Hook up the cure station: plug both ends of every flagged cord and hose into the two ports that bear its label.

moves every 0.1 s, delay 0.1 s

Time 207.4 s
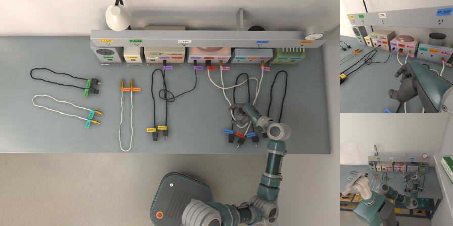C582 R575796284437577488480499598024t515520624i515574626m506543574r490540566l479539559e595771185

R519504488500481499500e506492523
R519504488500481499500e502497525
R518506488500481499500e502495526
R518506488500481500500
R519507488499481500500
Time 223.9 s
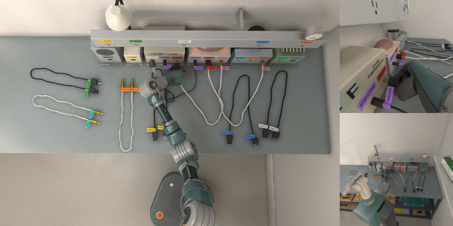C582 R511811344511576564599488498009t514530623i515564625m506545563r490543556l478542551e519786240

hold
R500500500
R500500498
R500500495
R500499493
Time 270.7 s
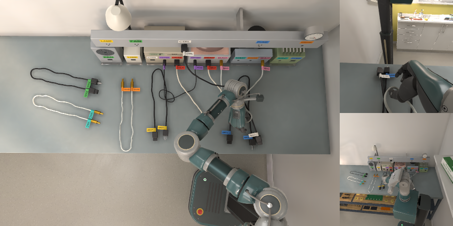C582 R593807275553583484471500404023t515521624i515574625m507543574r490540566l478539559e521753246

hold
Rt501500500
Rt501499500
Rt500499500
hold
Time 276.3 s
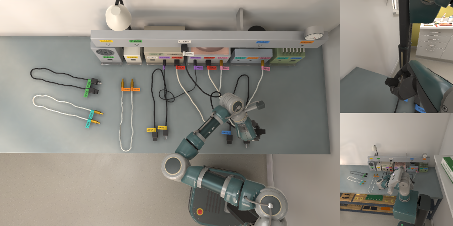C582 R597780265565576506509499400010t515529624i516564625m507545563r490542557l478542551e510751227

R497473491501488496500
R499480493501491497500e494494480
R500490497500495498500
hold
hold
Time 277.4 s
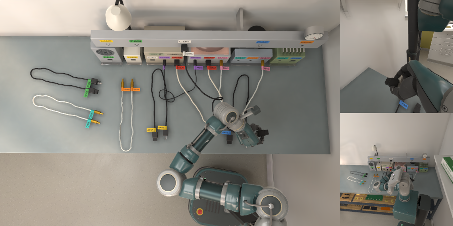C582 R596769263567572518526499404010t515529624i516564625m507545563r490542556l478542551e506749214

B521506500
B527507500
B532508500
B536509500
B540511500
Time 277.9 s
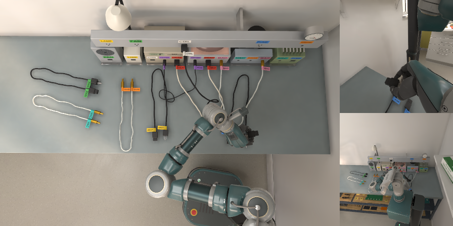C582 R583769261567572518526500404010t515529624i516564625m507545563r490542556l478542551e494749213

B544512500
B548513500
B551514500
B553514499
B555514499
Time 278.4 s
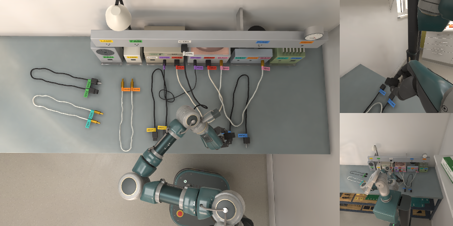C582 R558769259567572518526499404010t515529624i516564625m507545563r490542556l478542551e468749210

B557515500
B558516500
B557516500
B557515500
B556515500
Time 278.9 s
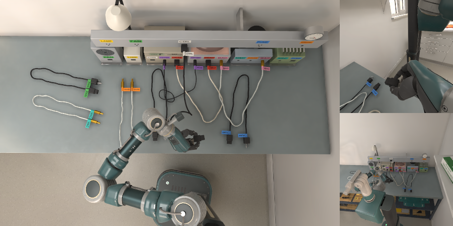C582 R527769256567572518526499403010t515529624i516564625m507545563r490542556l478542551e437749207

B554514500
B551514500
B548513500
Rt507534485r500501500 B545512499
B542511499
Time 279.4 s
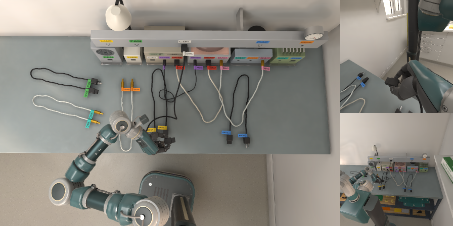C582 R497769253567572518526499403010t515529624i516564625m507545563r490542556l478542551e408749205

B537510500
B532508500
Rt501534485 B527507500
B522506500
B516504500
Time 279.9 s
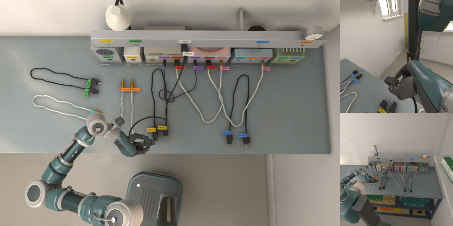C582 R478769251567572518526499403010t520529624i515564625m507545563r490543556l478542551e388749203

B510502500
hold
Rt499534485
hold
hold
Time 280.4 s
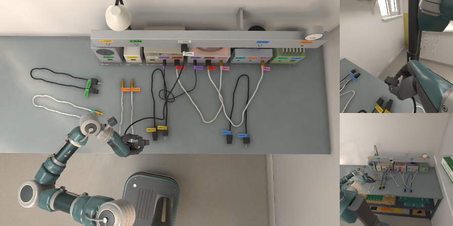C582 R473769251567572518526499403010t519529624i515564625m507545563r490543556l478542551e383749203

hold
hold
hold
R503505509500494500500
R504511521500489500500
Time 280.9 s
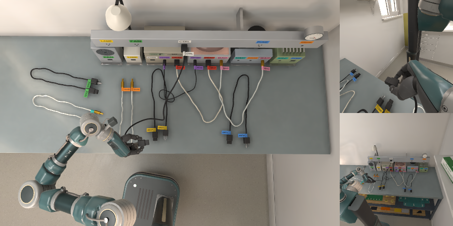C582 R473769251567572518527500404010t517530624i515564625m507545563r490543556l478542551e383749203

R504514529500485500500e502504504
R505516532500482500500e498492505
R505517533500481500500e496484508
R505517534501481501500e498490509
R505516534501481501500e502501509
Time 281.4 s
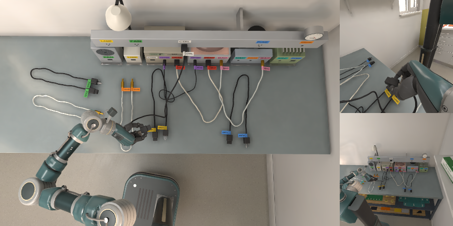C582 R475777267560572535551499414010t516530624i516564625m507545563r490543556l478542551e383748205

R505515534500481500500e505508509
R505512534500481500500t502533485i506467484e505508510
R506508534500481500500e505505513
R506505534500481500500e505502515
R506502535501481500500e505498518
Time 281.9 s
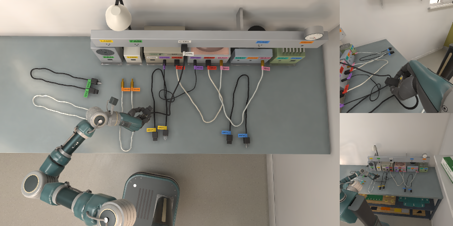C582 R476785287544572553577499437010t515529624i515564625m507545563r490543556l478542551e385750210

R506502535501481501500
R506503535500481501500
R506506535500481500500
R506510535500481500500
R507515535501482500500e515509524
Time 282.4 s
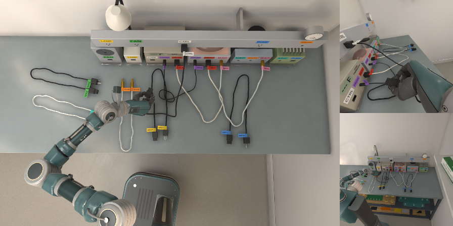C582 R478787307523572565594500467010t513530624i515564625m507545563r490543556l478542551e388748221

R507521535501482500500t506534485e520521521
R507528534500482500500e525531517
R506533534500483500500
R505534535500487500500
R504530536500491500500
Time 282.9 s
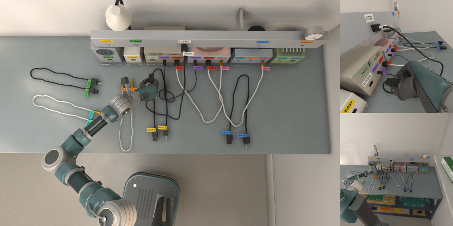C582 R480802329500572569600499501010t513530624i515564625m507545563r490543556l478542551e402762233

R502521532500495501500
R501511526
R500503514t507534486
R500500504501500500500
hold
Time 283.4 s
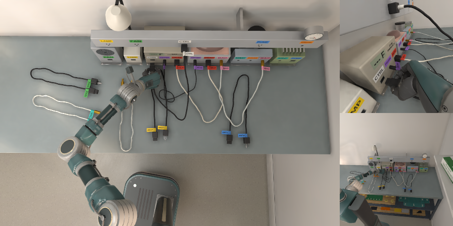C582 R481810342495572569600500507010t513530624i515564625m507545563r490543556l478542551e409763240

hold
hold
hold
R502499498
R503499498
hold
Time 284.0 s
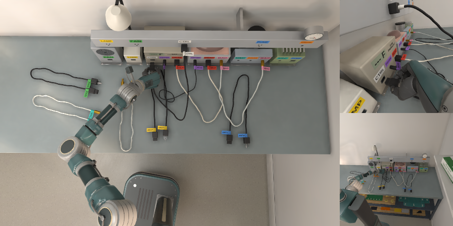C582 R481810342495572570600500507010t514529624i515564625m507545563r490543556l478542551e409763240

hold
hold
R500499503500500501500
R500498507500500502500
R501498506
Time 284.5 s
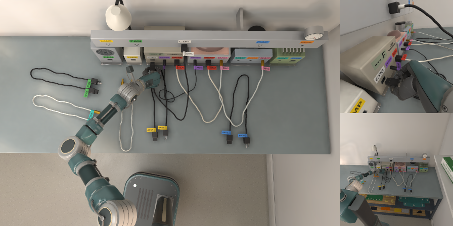C582 R481810343495572570600500507010t514529624i515564625m507545563r490543556l478542551e409763241

R501498503
R501499501
R501499501
R501499502
R501499502
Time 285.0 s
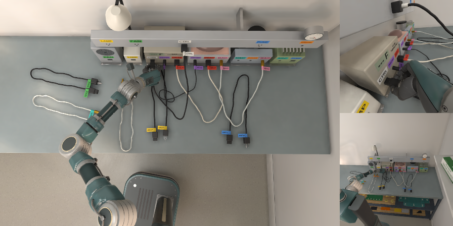C582 R481810346494572570600501507010t514529624i515564625m507545563r490543556l478542551e411762243

hold
hold
Rt507534485i506468485
hold
hold
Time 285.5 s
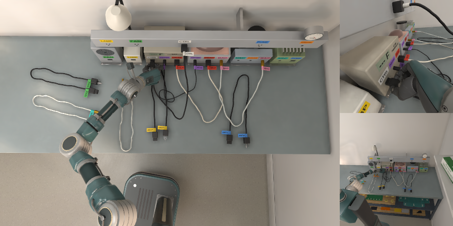C582 R481810346494572570600501507010t515529624i515564625m507545563r490543556l478542551e411762244

hold
hold
R501498499
hold
hold
hold
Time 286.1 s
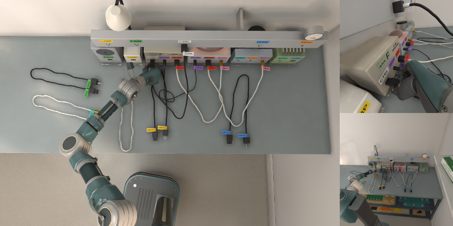C582 R481810346494572569600501507010t516529624i515564625m507545563r490543556l478542551e411762244

R501499500
R500499502501500500500
R499499504
R498500507
R497500508
R496500509
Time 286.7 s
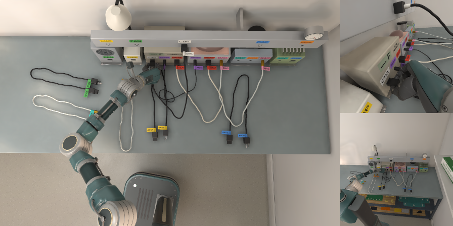C582 R480810348495571570600501507010t514529624i515564625m507545563r490543556l478542551e411761245

hold
hold
hold
R500500502t509532486
R502500498t507525491i505475490
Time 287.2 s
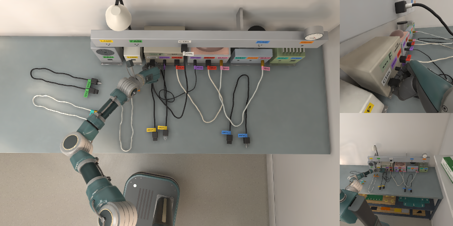C582 R480810349495572570600501506009t513530624i515564625m507545563r490543556l478542551e412760246

Rt502509498i501491498
Rt499500500i499501500
R500499501t498499500i497501500
Rt499499500i499502500
Rt500498500i500502500
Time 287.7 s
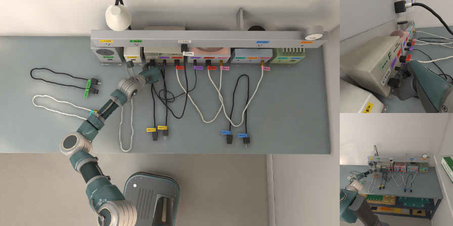C582 R480810349494571570600501507013t513528624i515567626m507545563r490543556l478542551e412761245

Rt500494499i499505499m500500502r500499501l500499501
Rt501491500i500508500m500499506r500500503
Rt502493500i500505500m500498507r500498506l501498505
Rm499499507r500499503l501499504
R501499498500500499500t501500500m499500505r500497504l501498504
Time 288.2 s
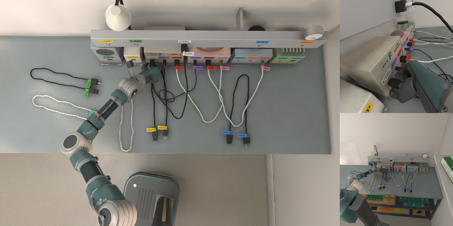C582 R480810349494571570600501507024t514520624i515574626m507543568r490542559l478540552e412761245

R500499498497499494500m500501504r500498504l500499505
R499499499494498488500
R498499499493498485500
R498499499493499485500r500501501
R499498499493500485500r500501501
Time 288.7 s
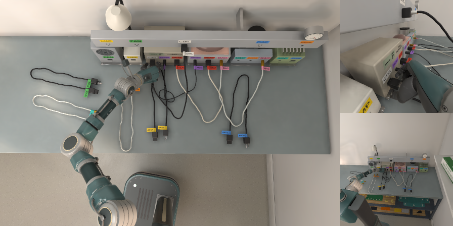C582 R480810348504576565599487510024t515520624i515574626m507544574r490539565l478539559e412763243

R499499499493500484500
R498500499493500484500r500500501
R499499497494500484500
R498499493494501484500
R498500488494502484500t500502501i500497500
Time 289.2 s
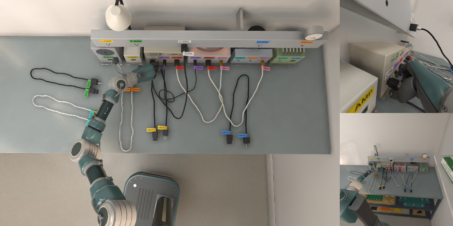C582 R480810348527579554591460513024t515520624i515574626m507544574r490540566l478539560e418773239

R498501487495502485500t500504501i500494500e508513491
R499501487496501487500t500504500e507511493
R500500492498501492500t500506500i500495500e505506497
Rt500506499i500495499
Rt501514497i502487497m500500498r500500498l501501498
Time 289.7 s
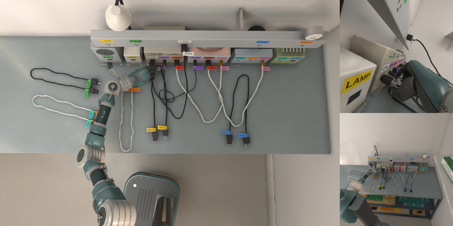C582 R480810342548574547579440515017t515524625i515568626m507544574r490540566l478539560e421780233

Rt500501500i500499500m499500500r499500500l501500500
Rt500503499i500496499m500500499r500500499l500500499
Rt500496501i499503501m500500501r500500501l500500501
Rt500502501i500498501
Ri500499501
Rt500504501i500497501
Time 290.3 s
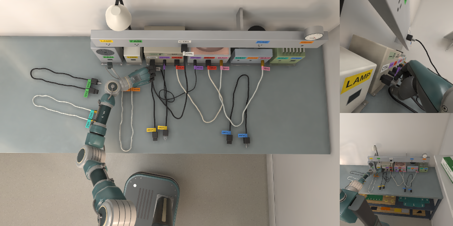C582 R480811342548574547579440515007t515530624i516562625m507544574r490540566l479539559e421780233

Rt500505500i501495500
Rt500506500i501495500
Rt500506500i501494500
Rt500503499i500497499
Rt501513495i502486494m500500499r500500499l500500499
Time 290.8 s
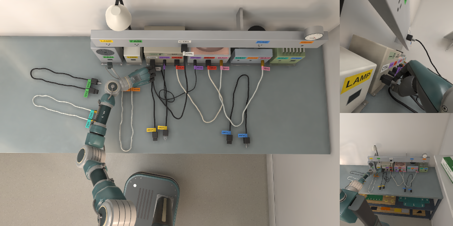C582 R480811342548574547579440515000t515536625i516558627m507544574r490540566l479539559e421780233

Rt503524489i504476488m500500497r500500497l500500497
Ri504478490l501500497
R500499502t501514495i502487495m500500497r500500497
R498499506t501512496m500500497r500500497l501501498
R498500508t502514495i503485494m500500497l501500498
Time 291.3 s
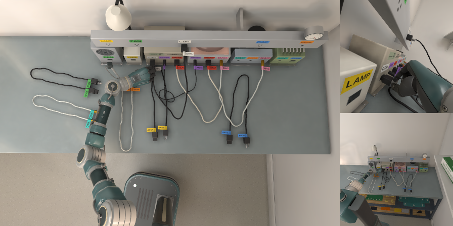C582 R480811342548574547579440514000t515538624i516556625m507544571r490540563l479539557e421780234

R498501509t503517493i503482492m500500497r500500497l500500498
R497501511t503521492i504480491m500500497r500500497l500500498
R497502512t504523490i505477489m500500497l500500498
R497502511t503526488i505474487m500500497r500501497l500501498
R497502511t504528486i506472485m500500497l500501498
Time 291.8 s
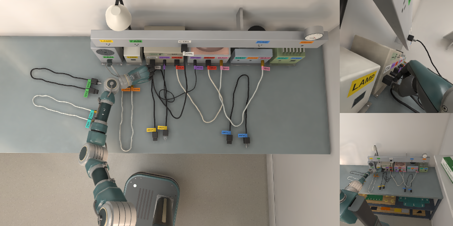C582 R479811344549574546579440513000t515538624i516556625m507544566r490540559l479540553e423779237

R496503512
R495503512t504528487i506471485m500501498r499501499l500501499
R495504511
hold
R499501507r500502499
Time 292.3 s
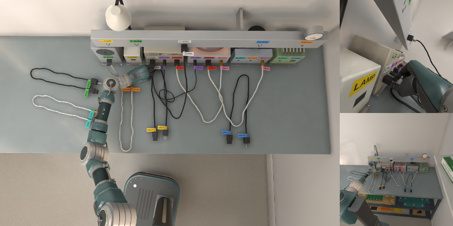C582 R479811344550574545579440512000t515540623i516557625m507545563r490541557l478541551e424779238

R503498502t503522490i505474487
R503497499t502517493i504479491m500500501r500501500
R503497497t502512495i503485494m500499502r500500502l500500501
Rt501507498i502491497m500499503r500499503l501499502
Rt500505498i501493498m500499504r500499504l501499503
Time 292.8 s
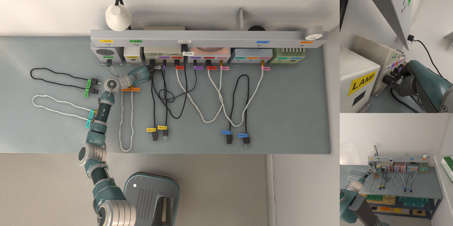C582 R479811344548574546579440514000t515539624i516556625m507545564r490543556l478541551e422779236

hold
Rt500507498i501494498m500500503r500499503l500499503
R501499498i501495498
Rt500509497r500500501l500500501
Rr500500499
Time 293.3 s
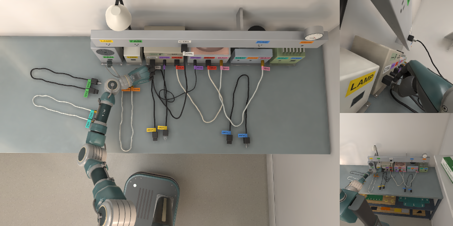C582 R479810344548574547579440515000t516537624i516556625m507544568r490541562l478540556e422780235

R502499497
Rt500508498
hold
Rr500500501
Rt499508497
Rt499504499i500498500
Rt499500500i500501500r500500499
Rt500499500r500500499
Rt500499500i500502500
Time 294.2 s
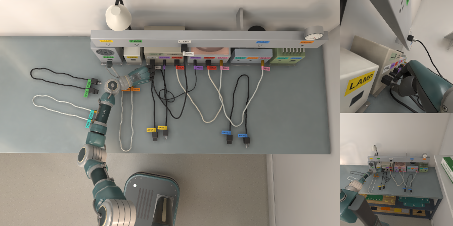C582 R479810344548574547579440515000t517536625i516556625m507544569r490541561l478540556e422780234

Rt500498500i500503500
Rt499498500i499503500
Rt498492499i499508500m500500502r500500502l500500501
Rt498491499r500499503l500500502
Rt498494499
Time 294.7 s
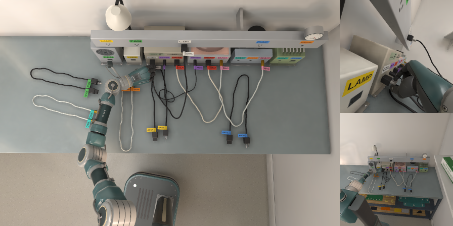C582 R480810343548574547579440515007t516531624i516562625m507544570r490541562l478540556e422780234

Rt499498500m499500502r500500502l500500502
R498494495500499501500t500498500i500504500m499500502r500500502
R494487489501499503500r500500502
R491482483503497506500m500500502e475491486
R492482479506495510500l501499501
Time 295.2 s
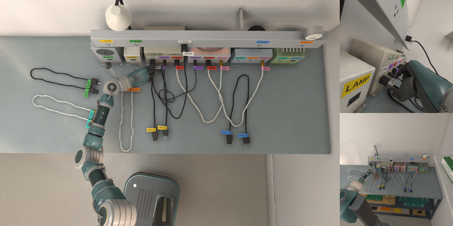C582 R477806340543575549581443515016t515525624i516568625m506544573r490540565l478540558e415778230

R495484478507495513500i499501500
R499486481506496515500m500499501
R502488484504497516500
R502490487503497516500
R503490488502498516500e479450519
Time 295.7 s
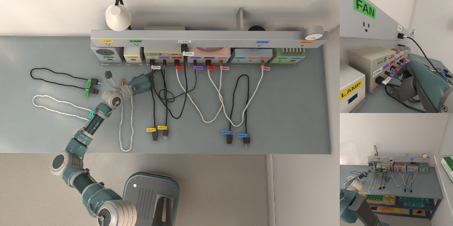C582 R475800332520578559591463517017t515525624i515569625m506543574r490540566l479539559e401766227

R505490487502499516500
R505491488502500516500
R504491489502499516500
R503492491502499515500
R502494493502499512500
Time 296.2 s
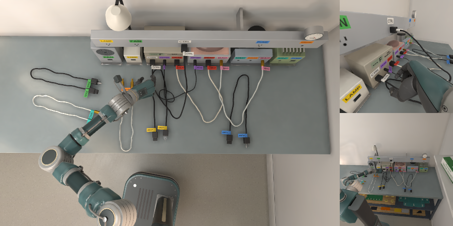C582 R476795326496578562598491518017t515525624i515569625m506543574r490540566l479539559e396754231

R501496495501500508500
hold
hold
R501499499
hold
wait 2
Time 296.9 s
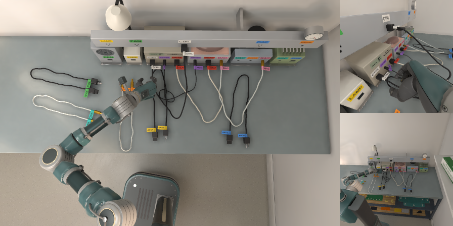C582 R476794325488577563598500518017t515525624i515569625m506543574r490540566l479539559e397754232

R500500500
hold
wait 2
B502500499
B507501496
B516502493
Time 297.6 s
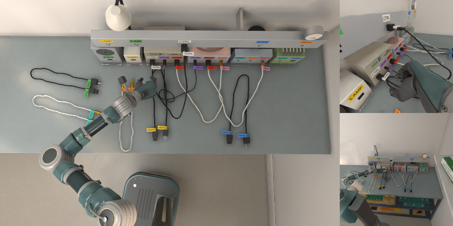C582 R475794325489577563598500518017t515525624i515569625m506543574r490540566l479539559e396754232

R499499499 B525504489
B533505486
B539506482
B545507480
B550507477
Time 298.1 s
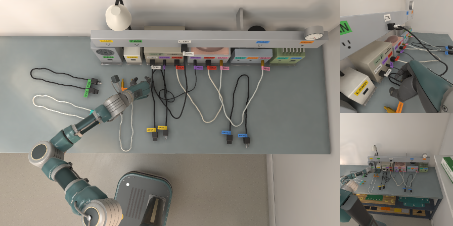C582 R467794325492577563599500512017t515525624i515569625m506543574r490540566l479539559e382754237

B553507476
B555508475
B556508475
B555508475
B553507476
